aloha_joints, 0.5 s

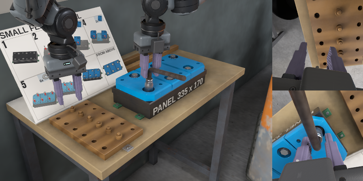R joints -5 6 -81 91 37 -80 -111, 116 83 130, 4 3 -100, 41 91 4, 28. L joints -20 48 -25 105 -48 -50 66, 205 316 112, 0 0 -100, -34 -94 0, 40. Torso joints 727. Base. Camera -400 700 511, 60 -64 -48, -74 -67 -1
[-0.357, 0.830, -0.441, 1.829, -0.837, -0.876, 1.157, 0.42, -0.086, 0.111, -1.420, 1.584, 0.643, -1.394, -1.941, 0.30, 0.727, 0.000, 0.000, 0.000]

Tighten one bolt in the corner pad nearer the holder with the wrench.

[-0.357, 0.829, -0.442, 1.829, -0.835, -0.876, 1.156, 0.42, -0.098, 0.147, -1.261, 1.661, 0.554, -1.474, -2.012, 0.00, 0.727, 0.000, 0.000, 0.000]
